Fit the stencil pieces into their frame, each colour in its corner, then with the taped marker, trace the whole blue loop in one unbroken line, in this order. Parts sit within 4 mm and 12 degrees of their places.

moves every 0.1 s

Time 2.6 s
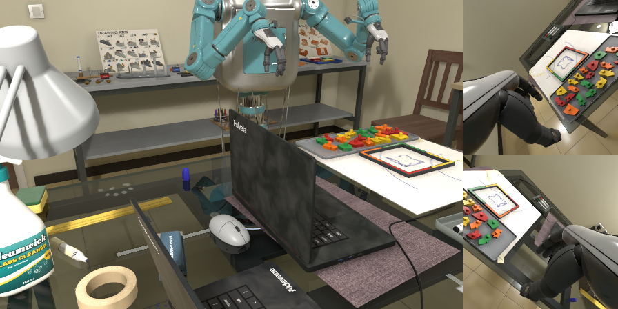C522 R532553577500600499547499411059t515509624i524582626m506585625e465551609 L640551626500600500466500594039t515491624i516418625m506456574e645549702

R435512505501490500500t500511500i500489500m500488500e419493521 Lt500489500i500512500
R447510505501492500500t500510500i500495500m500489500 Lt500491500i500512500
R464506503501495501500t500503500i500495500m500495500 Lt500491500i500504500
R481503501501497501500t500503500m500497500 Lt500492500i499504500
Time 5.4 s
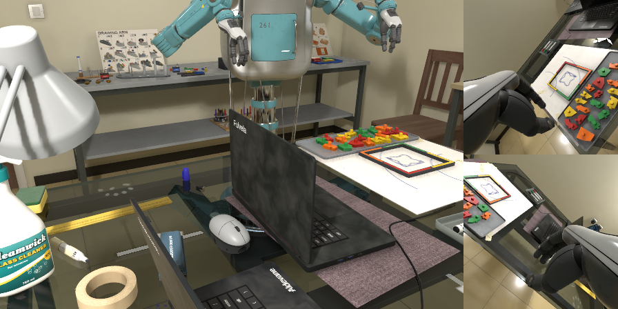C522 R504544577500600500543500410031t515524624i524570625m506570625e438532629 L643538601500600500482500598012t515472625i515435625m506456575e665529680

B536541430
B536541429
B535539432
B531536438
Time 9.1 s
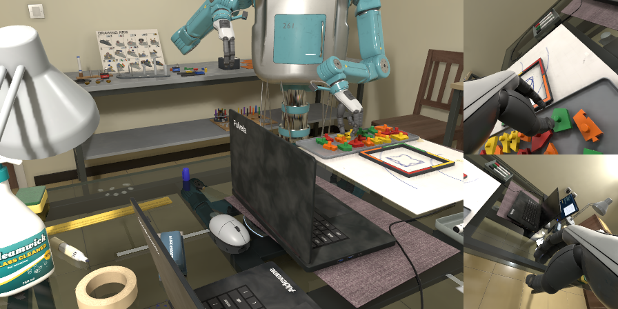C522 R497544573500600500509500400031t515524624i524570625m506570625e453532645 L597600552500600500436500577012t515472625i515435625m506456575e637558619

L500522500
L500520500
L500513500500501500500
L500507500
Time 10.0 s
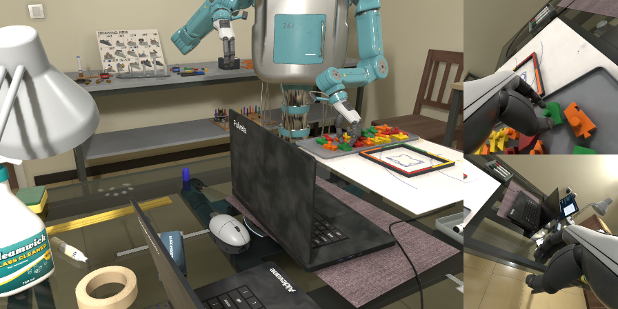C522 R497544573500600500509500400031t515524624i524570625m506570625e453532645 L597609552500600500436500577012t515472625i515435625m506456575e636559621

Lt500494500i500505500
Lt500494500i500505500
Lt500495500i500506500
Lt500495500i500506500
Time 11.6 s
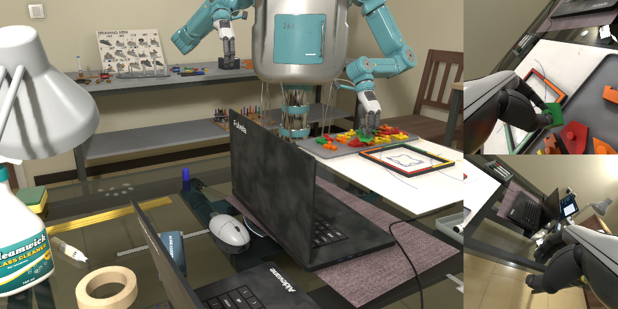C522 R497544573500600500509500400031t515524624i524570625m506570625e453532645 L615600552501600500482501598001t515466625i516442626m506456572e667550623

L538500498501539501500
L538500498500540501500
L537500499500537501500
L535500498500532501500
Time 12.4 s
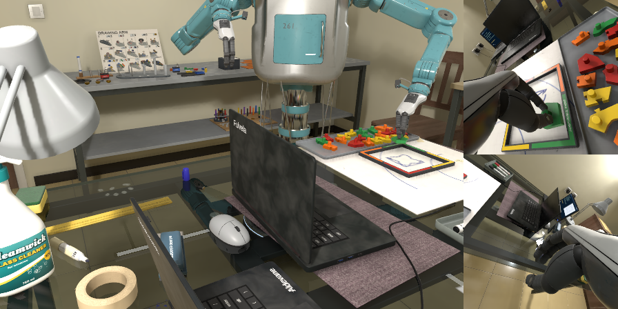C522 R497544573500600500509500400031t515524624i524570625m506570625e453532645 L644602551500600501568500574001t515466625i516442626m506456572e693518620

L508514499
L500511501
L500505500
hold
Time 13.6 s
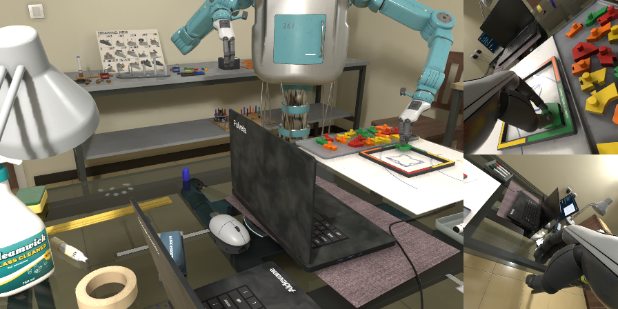C522 R497544573500600500509500400031t515524624i524570625m506570625e453532645 L646608551499600497570503571001t515466625i516442626m506456572e692521620

L500505502
L501504502
L501502501
hold
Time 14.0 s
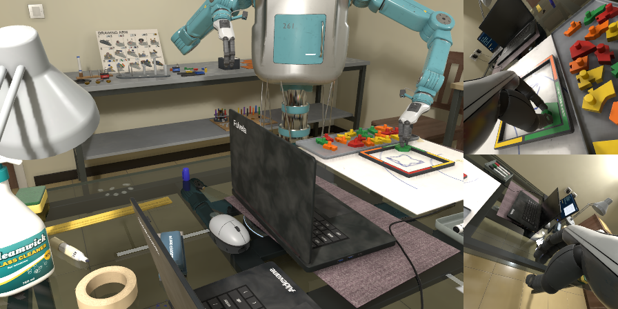C522 R497544573500600500509500400031t515524624i524570625m506570625e453532645 L646610551499600497570503571001t515466625i516442626m506456572e692521620

hold
Lt501499499i500501499m500500499
Lt500501500i500501500m500500499
L500499500i500499500m500500501
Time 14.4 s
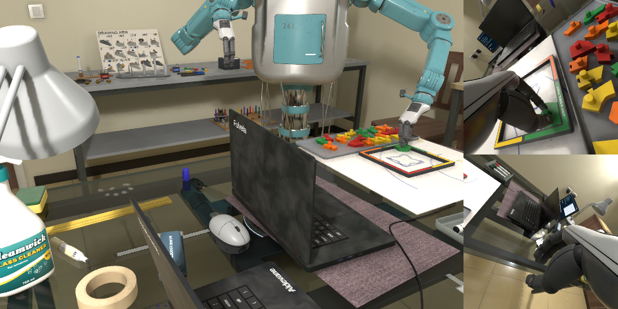C522 R497544573500600500509500400031t515524624i524570625m506570625e453532645 L646610551499600497570503571002t515466624i516441626m506456571e692521620

L500497500t500502500i500498500m500500501
L500493500t500502500i500497500
L500488502t500503500i500497500
L503487510500503500500t500506500i499493500m500500501
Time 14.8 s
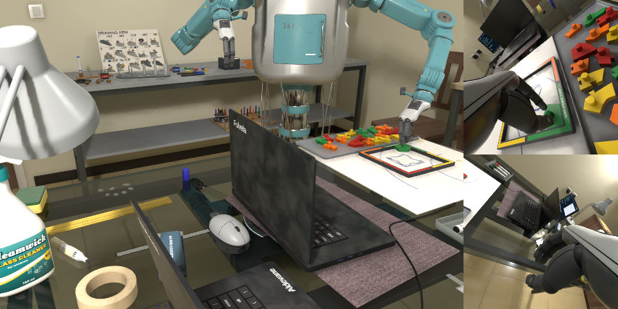C522 R497544573500600500509500400031t515524624i524570625m506570625e453532645 L646607552499600497570503571006t515469625i516439626m506456572e693520621

L507489520501508500500t500504500i499495500
L510493532501516500500m500500502
L513497540501522499500
L513500541501523499500
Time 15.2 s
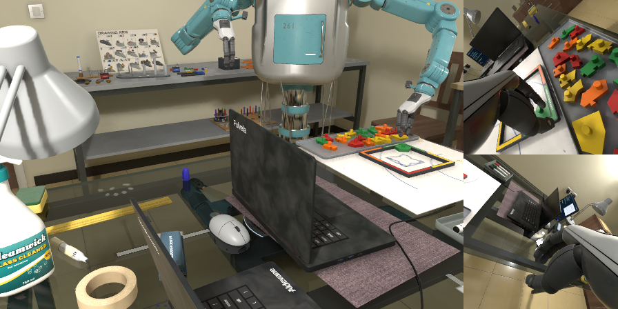C522 R497544573500600500509500400031t515524624i524570625m506570625e453532645 L649604562500600498581502559012t515472625i515434626m506456574e698512626

L511501537502520500500
L508503526502514500500
L505504516501508500500
L503503508
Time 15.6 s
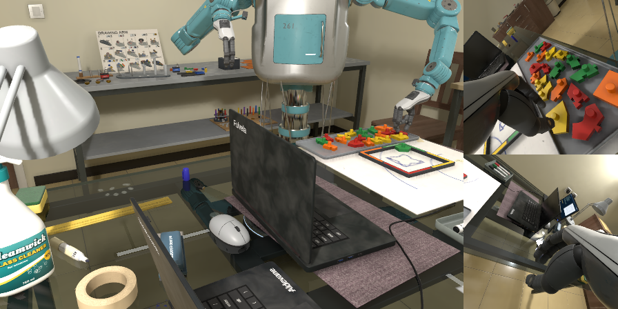C522 R497544573500600500509500400031t515524624i524570625m506570625e453532645 L654605576500600500593500537012t515472625i515434626m506456574e700509629

L501501503500501500500
hold
hold
L500505500t500496500i500505500
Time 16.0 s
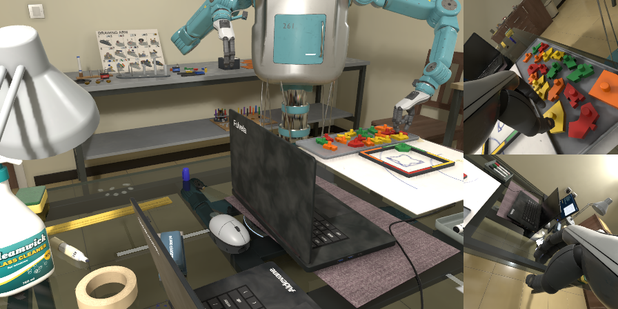C522 R497544573500600500509500400031t515524624i524570625m506570625e453532645 L654605576500600500593500536012t515472625i515434626m506456574e700509629

L500510500t500494500i500507500
L500510500t500494500i500508500
L500507500t500495500i501508500
L500504500t500495500i501508500
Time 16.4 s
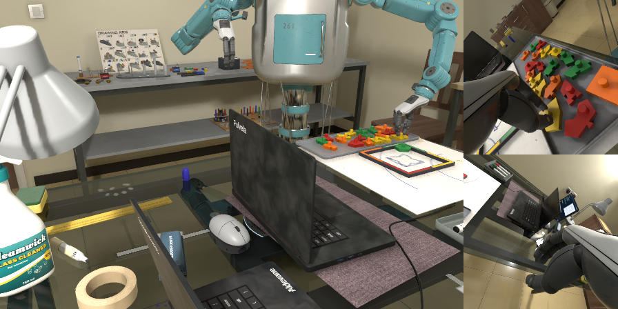C522 R497544573500600500509500400031t515524624i524570625m506570625e453532645 L654609576500600500593500536002t515466625i516442627m506456574e699512629

Lt500498500i501504499
Lt501497499i501505498m500500499
Li501504498m500500498
Li500502498m500500497
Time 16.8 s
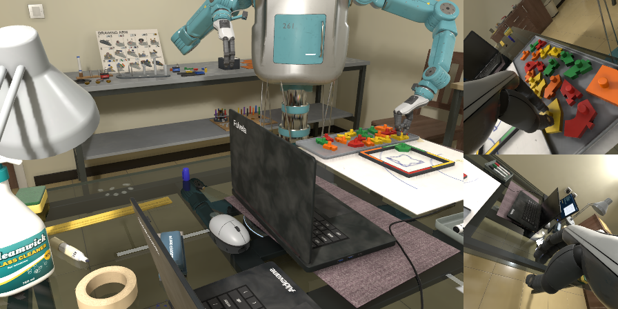C522 R497544573500600500509500400031t515524624i524570625m506570625e453532645 L654609576500600500593500536002t515469625i516446626m506456573e699512629

hold
hold
L500494500
L500487500
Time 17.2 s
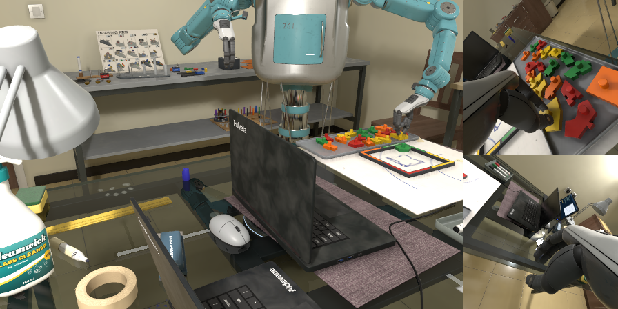C522 R497544573500600500509500400031t515524624i524570625m506570625e453532645 L654608577500600500593500536002t515467625i516444626m506456571e699511629

L500482498
L500481494500498500500
L502486482500490500500
L504492471500481500500
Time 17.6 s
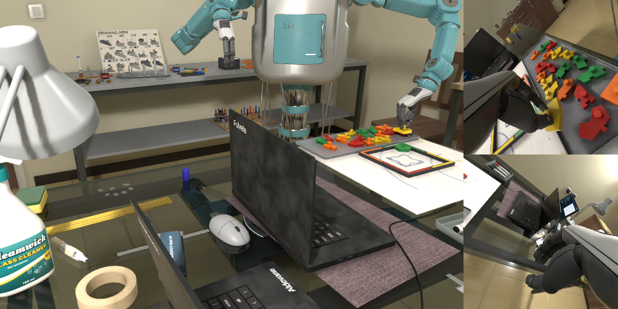C522 R497544573500600500509500400031t515524624i524570625m506570625e453532645 L654601571500600500589500545002t515467625i516444626m506456571e700506629

L504497466500475500500
L504499466500472500500
L503500468500471500500
L503500471500472500500
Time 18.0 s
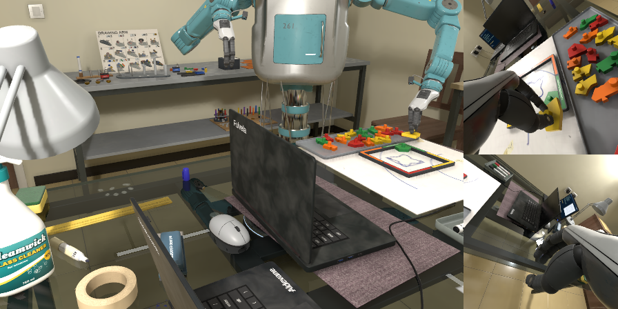C522 R497544573500600500509500400031t515524624i524570625m506570625e453532645 L656601558500600500565499576002t515467625i516444626m506456571e699509626

L502500473499474501500
L503500471499471500500e492523501
L504500467500466500500e488534503
L506500463499462500500
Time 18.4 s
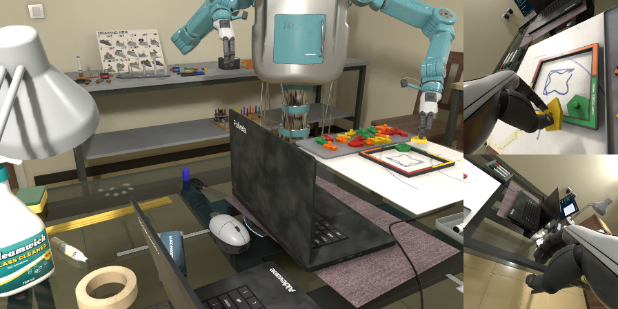C522 R497544573500600500509500400031t515524624i524570625m506570625e453532645 L657601545499600500526500596002t515467625i516444626m506456571e695518625

L506500461499462500500
L506499460499462499500
L506500458499464499500
L505504461500469499500
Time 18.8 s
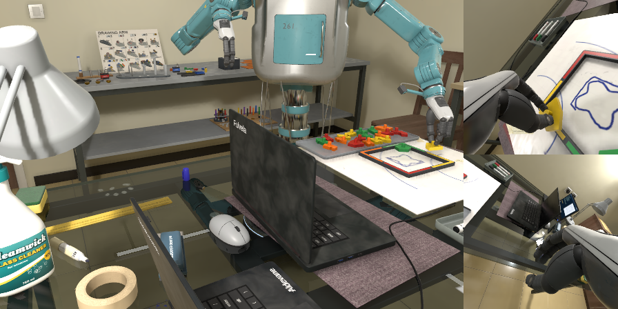C522 R497544573500600500509500400031t515524624i524570625m506570625e453532645 L660601528500600499474501597002t515467625i516444625m506456571e683534619

L503508468500478499500
L502512480500487499500
L501514492
L500512499
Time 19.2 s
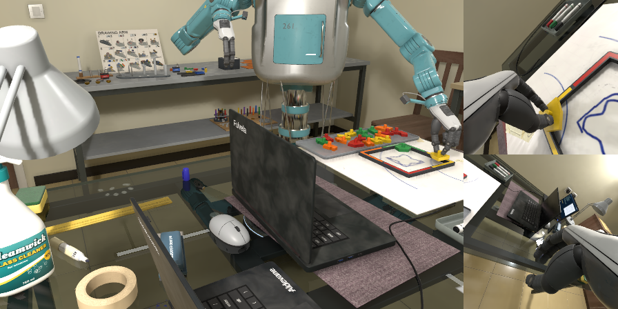C522 R497544573500600500509500400031t515524624i524570625m506570625e453532645 L661605520500600500459501591002t515467625i516444625m506456571e672540611

L499505500499500500500
hold
hold
hold
L500501501502499501500
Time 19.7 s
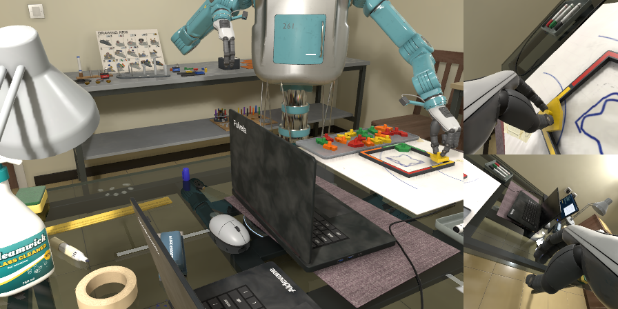C522 R497544573500600500509500400031t515524624i524570625m506570625e453532645 L661606520500600499459501591002t515467625i516444625m506456571e672540612

L500501502504498501500
L500501501503498501500
L500502500
L500503500
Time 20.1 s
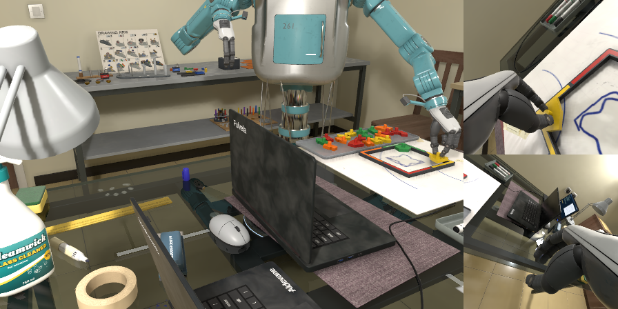C522 R497544573500600500509500400031t515524624i524570625m506570625e453532645 L661607521499600502457497590002t515467625i516444625m506456571e671540610

L500504500
L500505500
L501505500
L501504499
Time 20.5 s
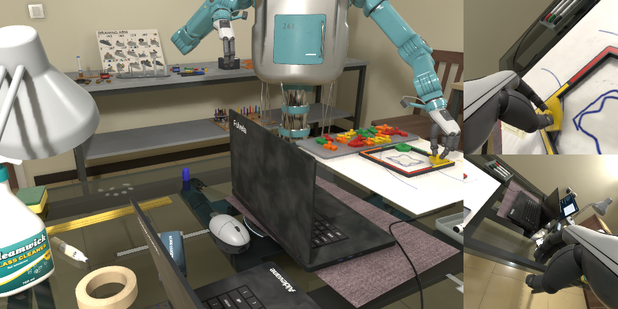C522 R497544573500600500509500400031t515524624i524570625m506570625e453532645 L661609521499600502457497590002t515467625i516444625m506456571e670541610

L502504499
hold
hold
L500500500
hold
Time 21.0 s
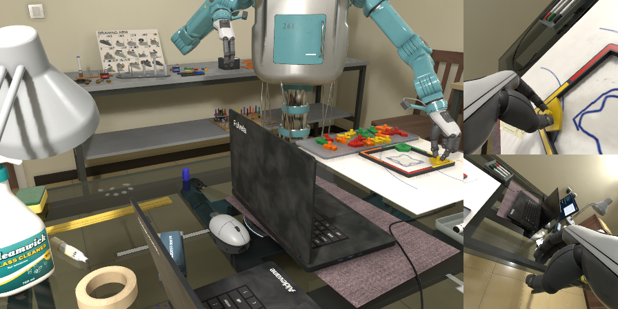C522 R497544573500600500509500400031t515524624i524570625m506570625e453532645 L661610521499600502457497590002t515467625i516444625m506456571e669541610

hold
Lt500498500i500501500
L500499500t500499500i500500501
L500498500t500501500i500499500
L500497500t500502499i500499499
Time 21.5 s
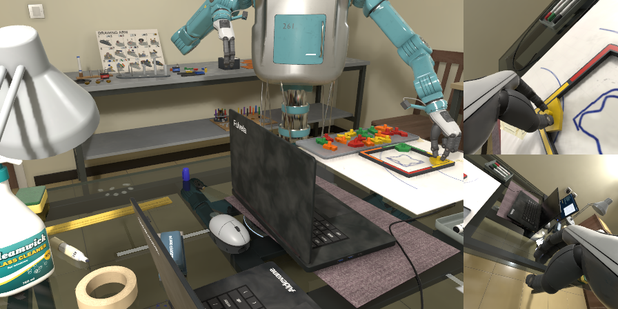C522 R497544573500600500509500400031t515524624i524570625m506570625e453532645 L661609521499600502457497590003t515468625i516443626m506456571e670541610

L500492500t500503500i500498499
L498486502500499500500t500503500i499497500
L488485510500496500500t500505500i499492500m500500501e507498505
L474487521500492500500t500503500m500500502
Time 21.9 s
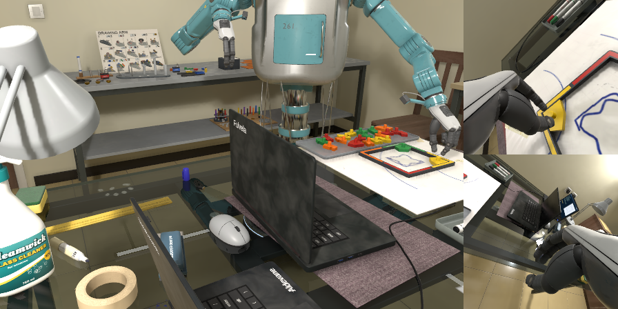C522 R497544573500600500509500400031t515524624i524570625m506570625e453532645 L659605522499600502455498589008t515471625i515439625m506456571e672540611

L460492531500486499500
L451498538500480499500m500500502
L447500541500476499500
L446500542500475500500t500499499
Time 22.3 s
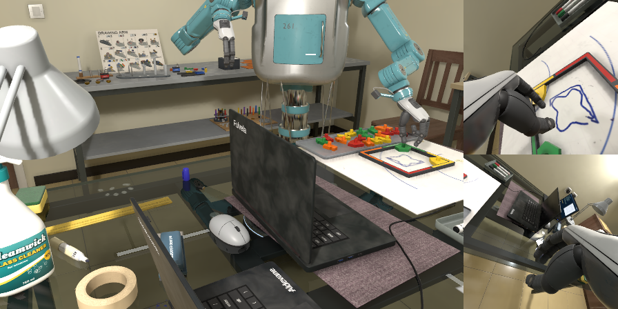C522 R497544573500600500509500400031t515524624i524570625m506570625e453532645 L640603537499600501433499574013t515473625i515435625m506456574e665548616

L446501542500475500500e458523505
L446501541500475499500e454520504
L449501539500478499500e453517505
L453502535500482499500e456514507
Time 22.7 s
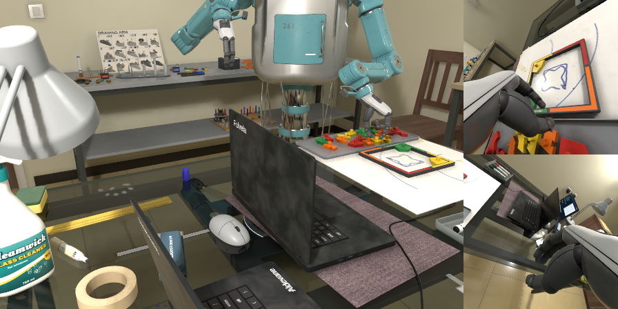C522 R497544573500600500509500400031t515524624i524570625m506570625e453532645 L621603552499600500414499550012t515472624i515434625m506456574e647557619

L466505526500488499500
L480508515501493500500
L492506507501497500500
hold
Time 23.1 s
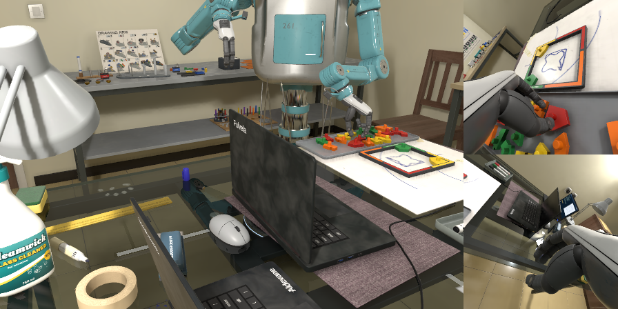C522 R497544573500600500509500400031t515524624i524570625m506570625e453532645 L609605561500600500407500536012t515472624i515434625m506456574e638559621

hold
hold
L499506500t500497500i500505500
L499511500
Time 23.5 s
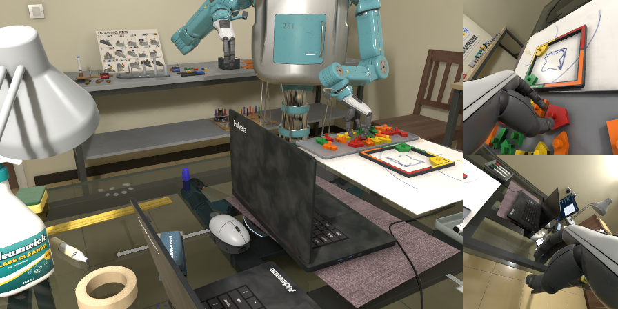C522 R497544573500600500509500400031t515524624i524570625m506570625e453532645 L608606561500600500407500536011t515472624i515435625m506456574e637560621

L500510500t500497500i501505500
L500507500t500497500i501505500
Li501505500
Lt500497500i500505500
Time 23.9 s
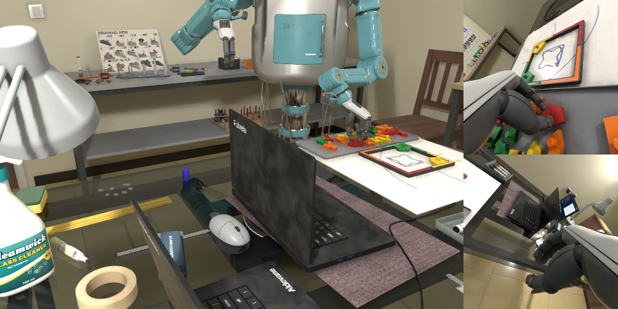C522 R497544573500600500509500400031t515524624i524570625m506570625e453532645 L608609561500600500407500536004t515468624i516442626m506456574e637560622

L500500500t500497500i500505500
Lt500499500i500502499
Li501502499m500500498
hold
Lt500497499i500503499m500500497
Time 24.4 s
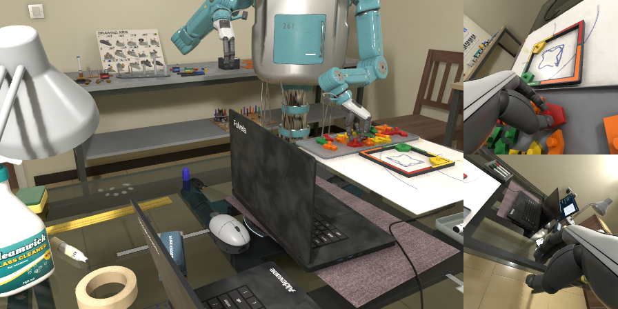C522 R497544573500600500509500400031t515524624i524570625m506570625e453532645 L608609561500600500407500536003t515468624i516443626m506456572e637560622

L500497500
L500490500
L501484498
L502481495500501500500
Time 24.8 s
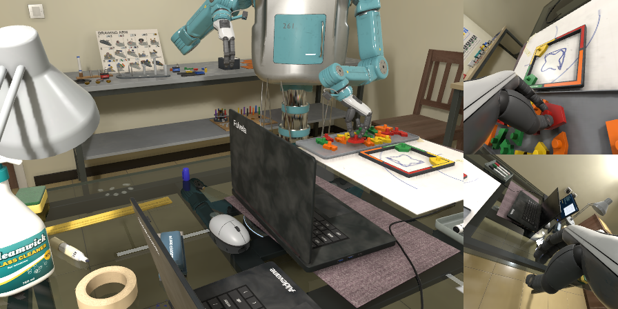C522 R497544573500600500509500400031t515524624i524570625m506570625e453532645 L609604561500600500407500536002t515467624i516444626m507456571e637560621

L505483487500507500500
L511490474500515500500
L515496462500524500500
L518499455500533500500
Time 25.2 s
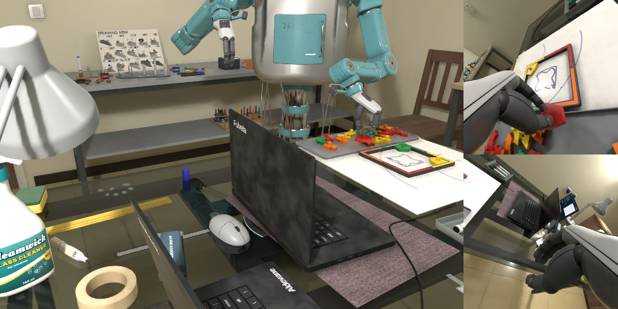C522 R497544573500600500509500400031t515524624i524570625m506570625e453532645 L613601549500600500419500559002t515467624i516444626m507456571e643557617

L519499453500538501500
L519499454500539501500
L518499455499540501500
L517500455499540501500
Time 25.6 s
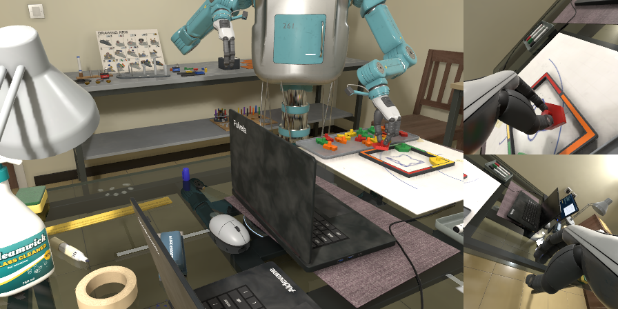C522 R497544573500600500509500400031t515524624i524570625m506570625e453532645 L620601532500600501458499591002t515467624i516444626m507456571e657548610

L518500455500539501500e524472480
L519500454500538501500
L519502456499532502500
L515506462498524502500
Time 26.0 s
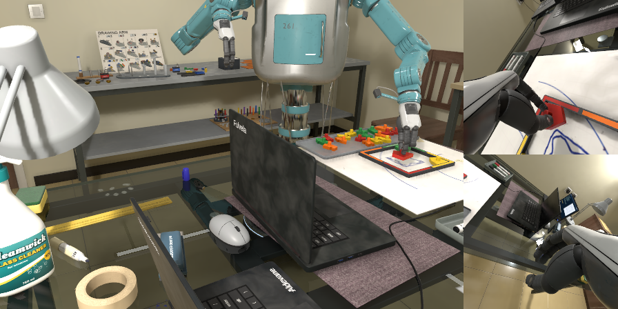C522 R497544573500600500509500400031t515524624i524570625m506570625e453532645 L629602512500600501513499599002t515467624i516444626m507456571e663538601

L510510474498515501500
L505514487
L502513497
hold
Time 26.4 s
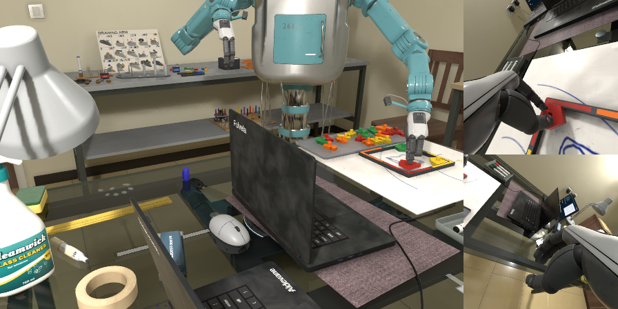C522 R497544573500600500509500400031t515524624i524570625m506570625e453532645 L631606507499600500522500597002t515467624i516444626m507456571e658535595

hold
hold
hold
L500501500499500500500
L499502501498500499500
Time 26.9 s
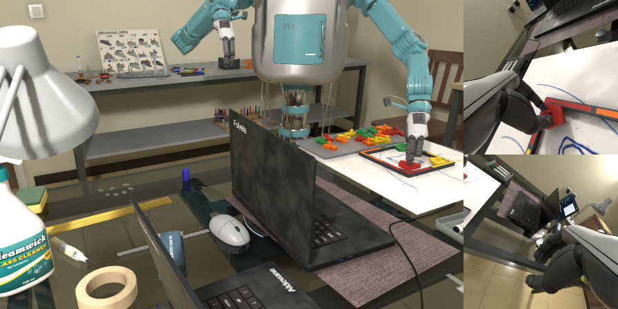C522 R497544573500600500509500400031t515524624i524570625m506570625e453532645 L631607507499600499522501597002t515467624i516444626m507456571e658536596

L500503501
L500504500
L500505499
L499505499
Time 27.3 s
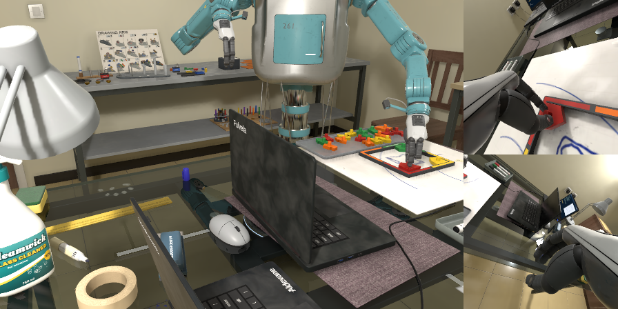C522 R497544573500600500509500400031t515524624i524570625m506570625e453532645 L631609507500600498522502598002t515467624i516444626m507456571e657536596

L499505499
L499504498500501500500
hold
L500501499
